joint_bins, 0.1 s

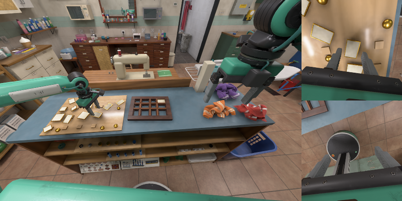R joints 120 54 -83 126 -56 104 -103, 385 -217 315, 0 0 -100, 0 -100 0, 110. L joints 106 67 -113 113 -88 80 -55, 519 371 63, 0 0 -100, -99 16 0, 49. Torso joints 595. Base. Camera 137 6 530, 72 5 -69, 6 -100 0

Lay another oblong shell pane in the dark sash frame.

128 128 128 128 128 128 128 255 128 129 128 128 128 128 127 112 128 128 128 128
